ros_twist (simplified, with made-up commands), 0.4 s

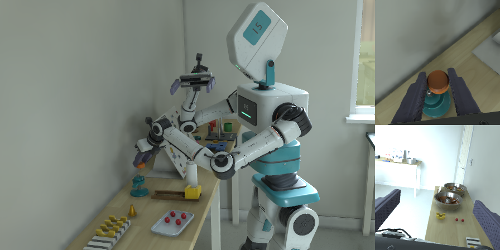R 398 59 475, 42 90 -13, 90 -43 -5, 128. L 590 -137 138, 32 -59 -74, -88 -48 0, 37. Base. Camera 747 1501 739, -22 -94 -26, -97 24 -4

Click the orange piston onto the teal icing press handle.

right_twist: {linear: {x: 0.000, y: 0.000, z: 0.000}, angular: {x: 0.00, y: 0.00, z: 0.00}}
right_gripper: {position: 0.128}
left_twist: {linear: {x: 0.026, y: 0.034, z: -0.020}, angular: {x: 0.01, y: 0.00, z: 0.18}}
left_gripper: {position: 0.021}
cmd_vel: {linear: {x: 0.000, y: 0.000}, angular: {z: 0.000}}
